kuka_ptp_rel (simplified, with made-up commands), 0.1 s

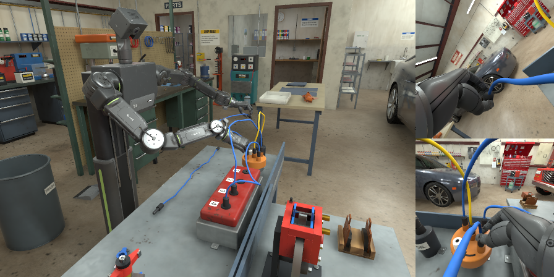R joints 42 -1 -56 71 3 -49 88, 606 135 156, 20 61 -77, 97 -23 8, 0, tips 17 33 105, 14 50 106, 6 37 58, -8 34 52, -18 33 47. L joints -20 83 -4 103 -5 -30 89, 515 524 217, 46 23 -86, -84 -18 -50, 11, tips 13 -26 104, 20 -49 106, 6 -50 104, -8 -36 47, -18 -35 43. Torso joints 824. Base. Camera 892 -1021 647, -37 86 -35, 92 38 -2

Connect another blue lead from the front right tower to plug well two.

R: PTP_REL {A1 0.11, A2 0.20, A3 0.19, A4 0.45, A5 0.69, A6 -0.46, A7 -0.19}
L: PTP_REL {A1 -0.75, A2 0.16, A3 0.60, A4 0.19, A5 -0.25, A6 -0.12, A7 0.40}
L: GRIP(0.0)
